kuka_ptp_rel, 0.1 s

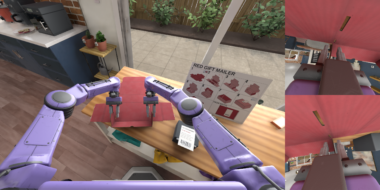R joints 78 -5 64 28 13 -149 92, 468 -55 35, -78 -2 -63, 3 -100 0, 30. L joints 87 18 56 52 5 -135 78, 463 183 35, -77 -1 -63, 2 -100 0, 30. Torso joints 735. Base. Head 0 50. Camera 127 0 647, 64 0 -77, 0 -100 0

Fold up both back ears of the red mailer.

R: PTP_REL {A1 0.57, A2 -0.50, A3 0.23, A4 -1.54, A5 -3.84, A6 2.58, A7 -3.25}
L: PTP_REL {A1 0.55, A2 -0.24, A3 0.59, A4 -0.89, A5 -3.33, A6 1.76, A7 -1.83}
